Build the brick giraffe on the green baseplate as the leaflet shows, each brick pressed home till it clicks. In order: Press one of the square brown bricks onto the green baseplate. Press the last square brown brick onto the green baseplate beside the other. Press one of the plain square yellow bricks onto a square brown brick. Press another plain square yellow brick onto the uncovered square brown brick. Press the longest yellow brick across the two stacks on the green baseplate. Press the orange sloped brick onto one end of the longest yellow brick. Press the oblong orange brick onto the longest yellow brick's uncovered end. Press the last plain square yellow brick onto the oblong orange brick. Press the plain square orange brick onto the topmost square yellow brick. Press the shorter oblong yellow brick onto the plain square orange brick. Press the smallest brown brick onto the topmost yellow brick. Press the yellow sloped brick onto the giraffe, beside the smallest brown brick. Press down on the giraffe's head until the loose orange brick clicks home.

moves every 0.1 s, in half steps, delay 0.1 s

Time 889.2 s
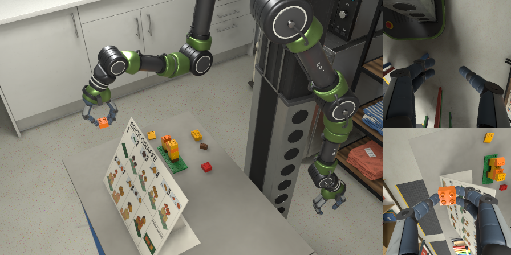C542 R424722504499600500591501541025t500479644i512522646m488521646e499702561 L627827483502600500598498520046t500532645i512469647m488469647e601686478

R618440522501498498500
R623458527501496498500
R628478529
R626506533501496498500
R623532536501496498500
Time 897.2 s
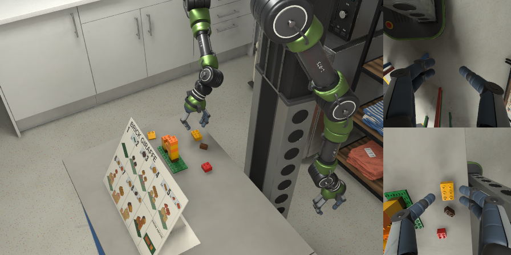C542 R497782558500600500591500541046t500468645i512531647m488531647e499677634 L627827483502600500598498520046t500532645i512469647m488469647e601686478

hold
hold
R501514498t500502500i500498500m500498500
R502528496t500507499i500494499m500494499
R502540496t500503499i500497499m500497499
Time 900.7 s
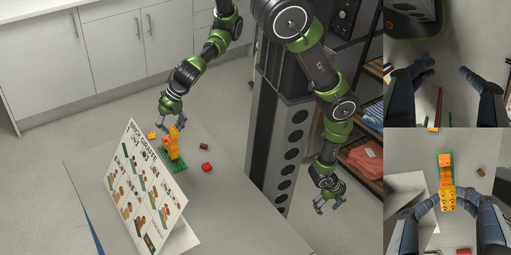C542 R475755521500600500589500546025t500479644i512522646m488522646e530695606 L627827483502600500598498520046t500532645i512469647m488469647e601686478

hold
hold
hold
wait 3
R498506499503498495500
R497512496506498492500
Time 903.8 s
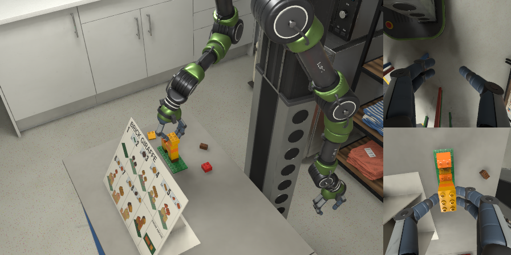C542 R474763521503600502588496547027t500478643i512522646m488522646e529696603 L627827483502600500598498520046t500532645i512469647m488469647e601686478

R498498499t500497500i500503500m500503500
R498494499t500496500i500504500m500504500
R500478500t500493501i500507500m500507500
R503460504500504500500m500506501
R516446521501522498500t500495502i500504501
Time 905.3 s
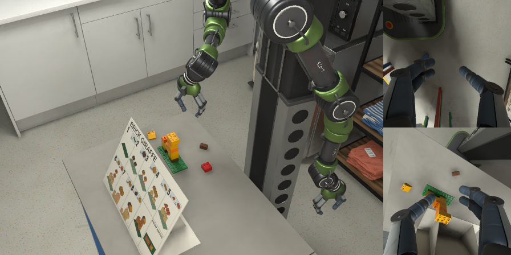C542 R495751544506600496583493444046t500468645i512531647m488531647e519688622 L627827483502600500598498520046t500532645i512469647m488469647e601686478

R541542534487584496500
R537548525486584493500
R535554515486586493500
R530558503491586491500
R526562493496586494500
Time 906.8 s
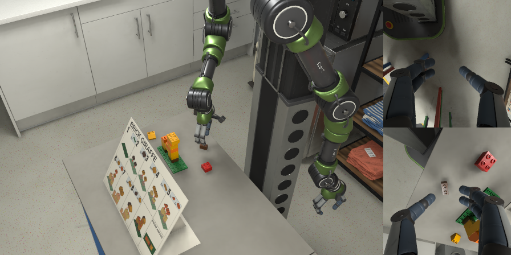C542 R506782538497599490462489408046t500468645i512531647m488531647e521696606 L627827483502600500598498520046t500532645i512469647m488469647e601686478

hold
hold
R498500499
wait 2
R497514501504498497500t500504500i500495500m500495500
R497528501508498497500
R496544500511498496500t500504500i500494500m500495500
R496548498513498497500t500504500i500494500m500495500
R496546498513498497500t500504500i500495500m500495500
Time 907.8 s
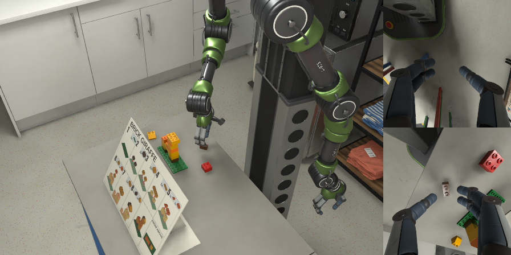C542 R505788539499600495463495407036t500473645i512525647m488525647e520698602 L627827483502600500598498520046t500532645i512469647m488469647e601686478

R496536498511498496500t500508500i500492500m500492500
R498522499t500511500i500487500m500488500
Rt500511500m500489500
Rt500504501i500494500m500494500
Rt500499500
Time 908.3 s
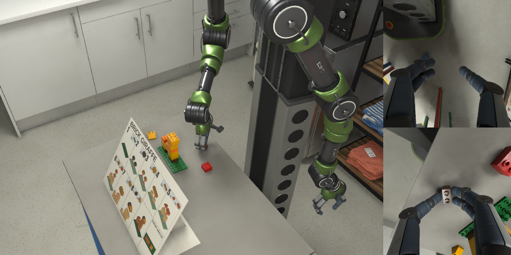C542 R505792539500600500464500407013t500484646i512513647m488514647e519699597 L627827483502600500598498520046t500532645i512469647m488469647e601686478

Rt500508497i500493497m500493497
Rt500516492i500487494m500488494
Rt500521490i500484493m500485493
hold
R498490504497502501500t500520490i500483492m500484493
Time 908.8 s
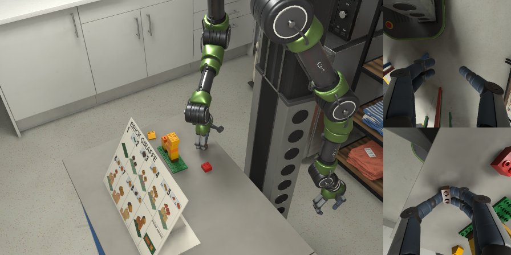C542 R505792539500600500464500407010t500486644i512512647m488513646e519699597 L627827483502600500598498520046t500532645i512469647m488469647e601686478

R500480509496506503500m500483493
R501474525497520501500i500482492
R503472539500536500500
R500464549498554499500
R497454547497566501500
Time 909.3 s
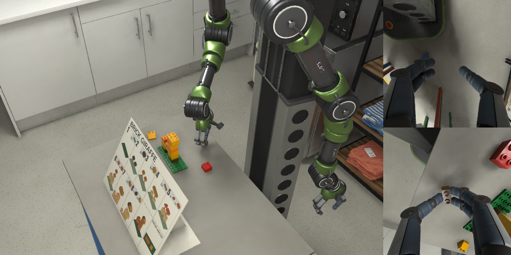C542 R505788543500600498452498412010t500486644i512512647m488513646e524696604 L627827483502600500598498520046t500532645i512469647m488469647e601686478

R490444539495576502500
R484440528494580504500
R479436516493582505500
R473434505493582505500
R470432494494582504500
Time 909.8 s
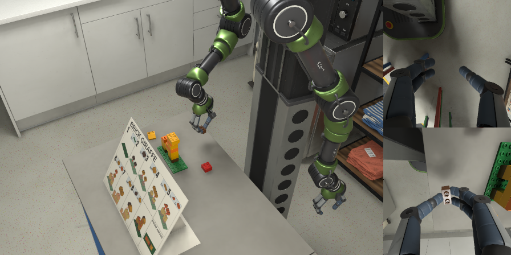C542 R503776550495600495413494452010t500486644i512512647m488513646e543690606 L627827483502600500598498520046t500532645i512469647m488469647e601686478

R465432485492582503500
R460432478493582501500
R456434472495582497500
R453434464496582494500
R448436457498582490500
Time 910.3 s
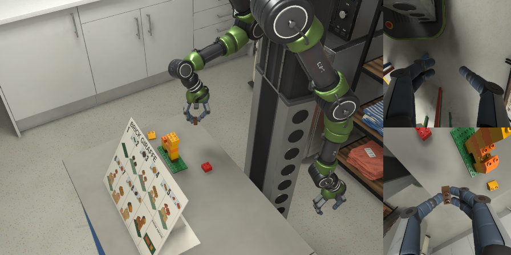C542 R495761546491599495401492511010t500486644i512512647m488513646e552690597 L627827483502600500598498520046t500532645i512469647m488469647e601686478

R441438447503580486500
R437444438506580483500
R433452432504580487500
R436464431502578492500
R441478433500572496500
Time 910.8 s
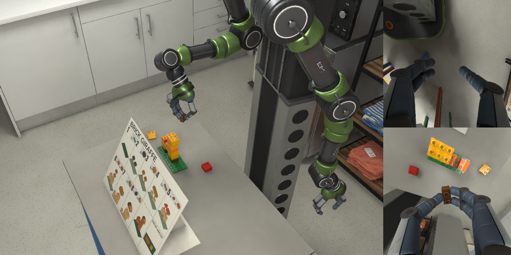C542 R483749534499600500424499565010t500486644i512512647m488513646e542696589 L627827483502600500598498520046t500532645i512469647m488469647e601686478

R449492440499562497500
R462506455498544499500
R475514470499528502500
R487514485499514502500
hold
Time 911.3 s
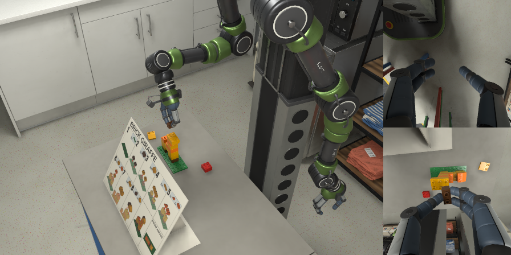C542 R474749523500600500453500588010t500486644i512512647m488513646e536699587 L627827483502600500598498520046t500532645i512469647m488469647e601686478

hold
hold
hold
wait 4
Rt500519491i500482491m500483492
hold
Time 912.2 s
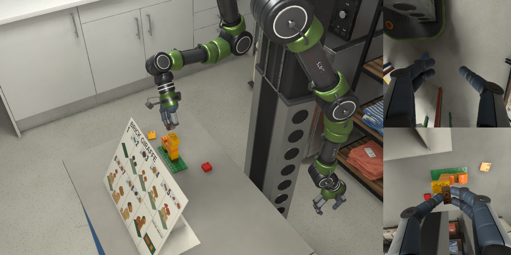C542 R474749523500600500453500588010t500486644i512512646m488513646e536698587 L627827483502600500598498520046t500532645i512469647m488469647e601686478

R500504500502502501500
R499512502505504504500
R499520502504506506500
R499524502
R500526500
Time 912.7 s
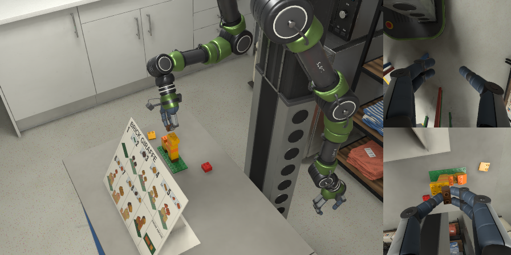C542 R474753523497600502456497590010t500486644i512512646m488513646e537698589 L627827483502600500598498520046t500532645i512469647m488469647e601686478

R500524500
R498520499
R498516499
R498510499
R500508500
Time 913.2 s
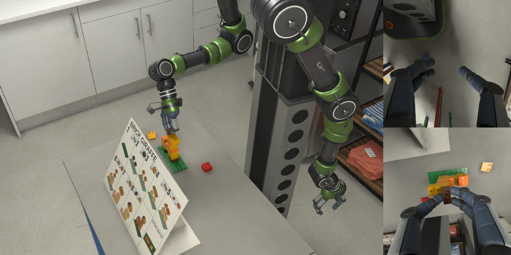C542 R474756523497600502456497590010t500486644i512512646m488513646e537698589 L627827483502600500598498520046t500532645i512469647m488469647e601686478

R500508500
R501512503
R501514503
R501518503503500499500
R501516503
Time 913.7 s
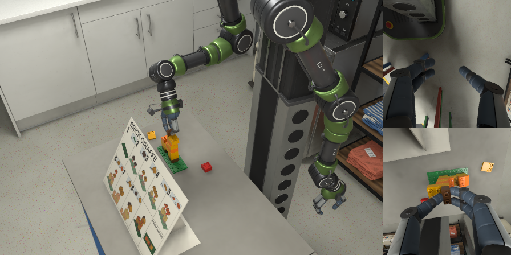C542 R474758523497600501456497590010t500486644i512512646m488512646e537698589 L627827483502600500598498520046t500532645i512469647m488469647e601686478

R501514503
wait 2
R501508503t500515494i500486494m500487495
R499504502t500506498i500494498m500495498
R498502499t500499500i500501500m500501500
R498500499t500498500i500502500m500502500
Rt500497500i500503500m500503500
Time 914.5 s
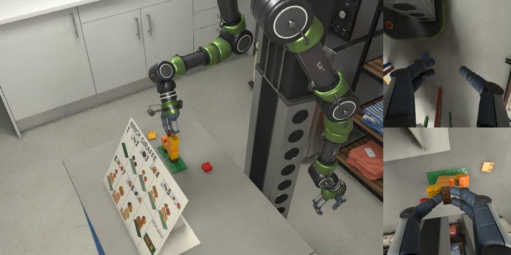C542 R474758523497600502456496590013t500484644i512513646m488514646e536698589 L627827483502600500598498520046t500532645i512469647m488469647e601686478

R498494499t500496500i500504500m500504500
R498478499t500487501i500514501m500513501
R499462502500498500500t500486501i500515501m500515501
R507464512497480501500i500513500
R516476526497458501500
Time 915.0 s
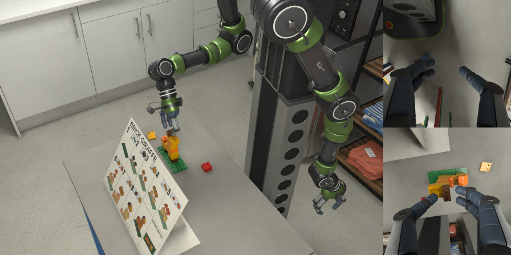C542 R474753523497600502454497588041t500470645i512528647m488528647e537698589 L627827483502600500598498520046t500532645i512469647m488469647e601686478

R523490536497436501500
R523496540498424504500
R519500543496420509500
R516504544493420514500
R515508543489422522500
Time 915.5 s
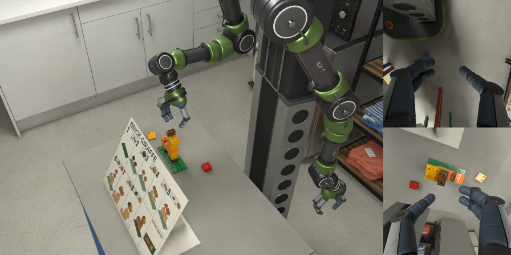C542 R478752532492600496416495554046t500468645i512531646m488531647e541697589 L627827483502600500598498520046t500532645i512469647m488469647e601686478

R514512540490424529500
R508514538493424532500
R506516534495422533500
R500516531501420530500
R498516528505418527500
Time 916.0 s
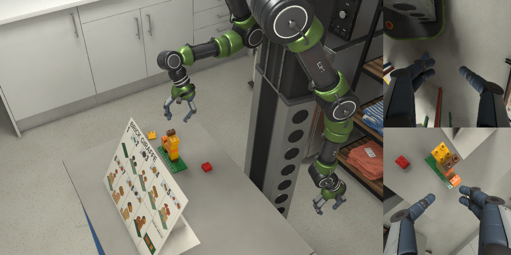C542 R480755539476595482403476501046t500468645i512531646m488531647e550692593 L627827483502600500598498520046t500532645i512469647m488469647e601686478

R494516526509418522500
R495518524511418519500
R491518522513418515500
R489518522516416512500
R488518521518416509500
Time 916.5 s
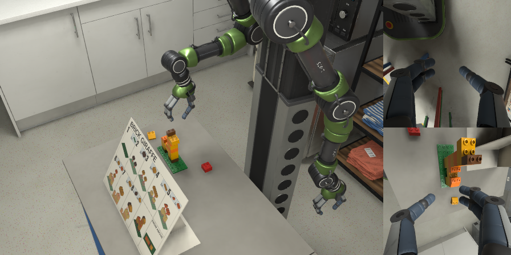C542 R479758545477594474424466444046t500468645i512531646m488531647e550691595 L627827483502600500598498520046t500532645i512469647m488469647e601686478

R487520518520418505500
R485520517522418500500
R483520516524418496500
R480522517527420491500
R479524516529422487500
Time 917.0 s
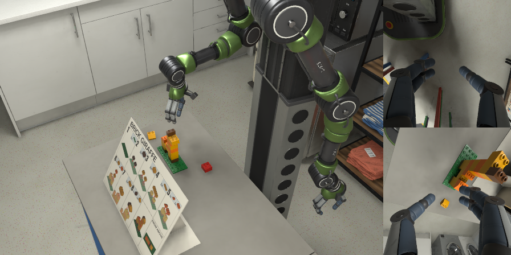C542 R476763549494598481477480405046t500468645i512531646m488531647e544694595 L627827483502600500598498520046t500532645i512469647m488469647e601686478

R474526516529424481500
R474526516531424477500
R472528515526422479500
R471528513521420484500
R470528512512418490500
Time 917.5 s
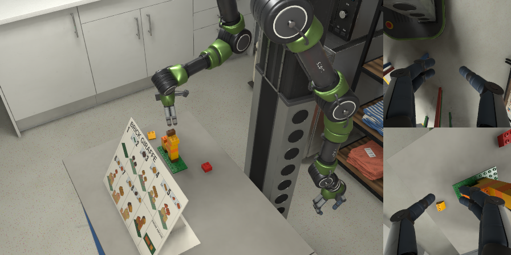C542 R471769553512599500526497404046t500468645i512531646m488531647e534699589 L627827483502600500598498520046t500532645i512469647m488469647e601686478

R470526512507418495500
R470526512504416497500
R469526509503416499500
R465526507503414499500
R464526505503414499500
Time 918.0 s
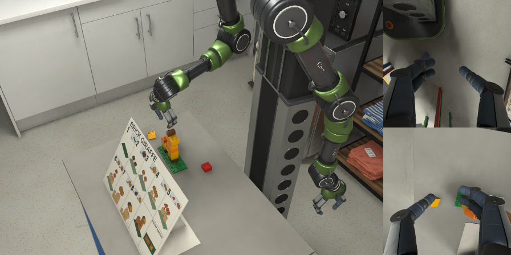C542 R465774555511599512577499437046t500468645i512531646m488531647e535698591 L627827483502600500598498520046t500532645i512469647m488469647e601686478

R462526504504414500500
R459526502504416502500
R456524499502416501500
R454522498502418501500
R456518494501426503500
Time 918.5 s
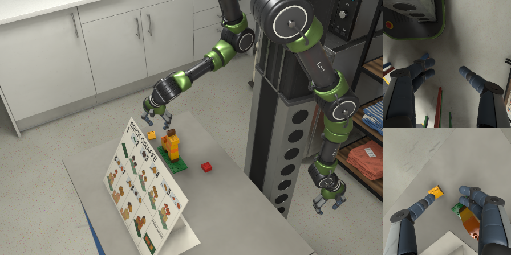C542 R456780555502598519600499494046t500468645i512531646m488531647e539697589 L627827483502600500598498520046t500532645i512469647m488469647e601686478

R459514493501438503500
R467514495501454503500
R477514497501470503500
R487512498
hold
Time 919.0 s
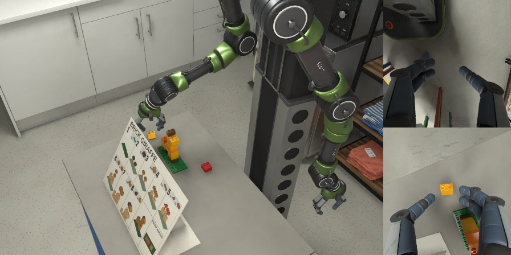C542 R449783554495598519596500526046t500468645i512531646m488531647e540697586 L627827483502600500598498520046t500532645i512469647m488469647e601686478

R498502499500498500500
hold
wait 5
R500502500
hold
hold
